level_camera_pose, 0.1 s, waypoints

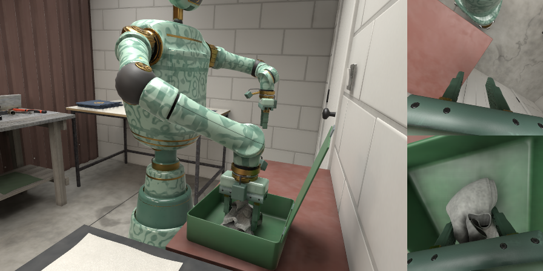R 110 374 605, -1 100 -1, 90 0 -44, 60. L 280 234 1172, 0 100 0, 4 0 100, 45. Base. Camera 1201, 1 24 97, 100 -4 0
R528593401499600499590500456060 L570559543500600500504500600045 B500500500

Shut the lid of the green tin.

R528583401499600499590500456060 L570559543501600499504501600045
